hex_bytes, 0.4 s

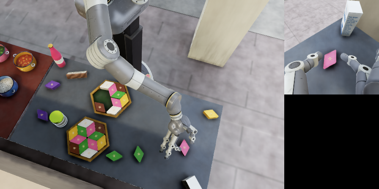R 245 1144 215, 33 70 -63, -88 0 -47, 54, tips 0 -40 176, 30 125 157, 0 38 178, -30 125 157. Camera 2034, 1 92 40, 100 -2 0

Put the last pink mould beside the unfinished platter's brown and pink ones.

7BD7D98707F88097FAA41800800800800800800800800800800800800
